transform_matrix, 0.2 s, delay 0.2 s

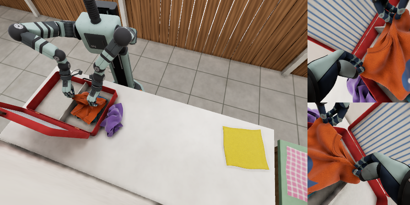R 458 -111 148, 5 1 -100, 99 9 5, 0, tips 14 36 102, 19 49 105, 3 48 105, -10 43 102. L 491 54 148, 4 -2 -100, -92 38 -4, 0, tips 14 -37 102, 18 -49 105, 4 -48 104, -11 -44 102. Base. Camera 933 532 1082, -48 -9 -87, -17 99 0
right matrix: -0.092 0.995 0.048 0.458 0.996 0.092 0.015 -0.111 0.010 0.049 -0.999 0.148; gripper: 0.000; thumb: 0.014 0.036 0.102; index: 0.019 0.049 0.105; middle: 0.003 0.048 0.105; ring: -0.010 0.043 0.102
left matrix: -0.384 -0.922 0.040 0.491 -0.923 0.384 -0.021 0.054 0.004 -0.044 -0.999 0.148; gripper: 0.000; thumb: 0.014 -0.037 0.102; index: 0.018 -0.049 0.105; middle: 0.004 -0.048 0.104; ring: -0.011 -0.044 0.102
base: 0.000 0.000 0.000

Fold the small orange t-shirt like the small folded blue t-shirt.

right matrix: -0.093 0.994 0.062 0.449 0.996 0.092 0.013 -0.109 0.008 0.063 -0.998 0.163; thumb: 0.015 0.051 0.095; index: 0.017 0.037 0.100; middle: 0.003 0.042 0.102
left matrix: -0.384 -0.921 0.060 0.482 -0.923 0.383 -0.024 0.055 -0.001 -0.065 -0.998 0.163; thumb: 0.015 -0.050 0.095; index: 0.017 -0.037 0.100; middle: 0.004 -0.043 0.102
